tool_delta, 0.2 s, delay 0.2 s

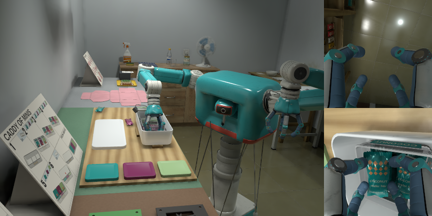R -11 477 1148, 7 90 -43, 58 31 75, 46, tips 0 -29 122, 31 0 123, 0 30 122, -31 0 123. L 441 334 864, 0 100 0, 36 0 93, 57, tips 0 35 123, 35 0 123, 0 -35 123, -35 0 123. Base. Camera 1323, 2 30 95, 100 -5 0

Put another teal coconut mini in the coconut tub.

R501501501500500500509t500495501i504500501m500504501r496500500 L500500500500500500499t500499500i500500500m500500501r500500500 B500500500
